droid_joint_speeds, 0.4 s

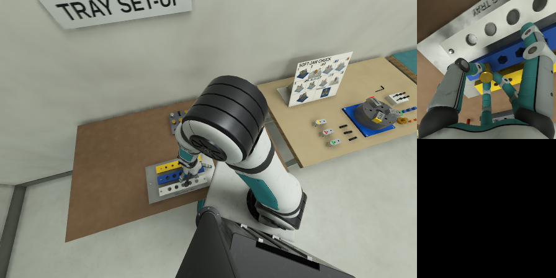R joints -78 32 135 0 13 33, 135 342 62, 0 0 -100, 72 70 0, 21, tips 0 -18 145, 90 -29 144, 11 14 145, -11 16 145, -96 -31 142. Torso joints 803. Base. Head 18 66. Camera -3 208 875, 39 12 -91, 30 -95 0

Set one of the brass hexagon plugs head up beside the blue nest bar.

[0.00, 0.07, -0.02, 0.00, -0.05, 0.00, 0.96, 0.000, 0.000, 0.000, -0.002, 0.000, 0.000, -0.002, -0.001, -0.003, 0.000, -0.002, -0.001, 0.000, 0.000, 0.000, 0.000, 0.000, 0.000, 0.000, 0.00, 0.00]
